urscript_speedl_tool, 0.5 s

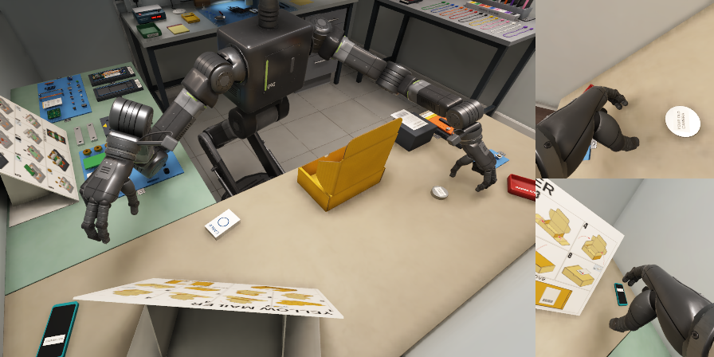R -319 510 356, -9 97 -24, -32 -26 -91, 77, tips 15 1 124, 24 93 125, 6 93 125, -10 40 66, -21 39 60. L 640 690 642, 0 100 0, -72 0 70, 66, tips 15 -6 125, 24 -87 125, 6 -88 125, -10 -40 67, -22 -39 60. Base. Camera 1524, 0 73 69, 100 1 0

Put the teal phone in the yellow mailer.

speedl(in_tool([0.000, 0.000, 0.000, 0.00, 0.00, 0.00]), a=5) # right
rq_move(52) # right
set_thumb([0.000, 0.000, 0.000]) # right
set_index([0.000, 0.000, 0.000]) # right
set_middle([0.000, 0.000, 0.000]) # right
set_ring([0.000, 0.000, 0.000]) # right
set_little([0.000, 0.000, 0.000]) # right
speedl(in_tool([0.092, 0.051, -0.007, 0.00, 0.00, 0.00]), a=5) # left
rq_move(78) # left
set_thumb([0.000, 0.000, 0.000]) # left
set_index([0.000, 0.000, 0.000]) # left
set_middle([0.000, 0.000, 0.000]) # left
set_ring([0.000, 0.000, 0.000]) # left
set_little([0.000, 0.000, 0.000]) # left
set_base([0.000, 0.000, 0.000])
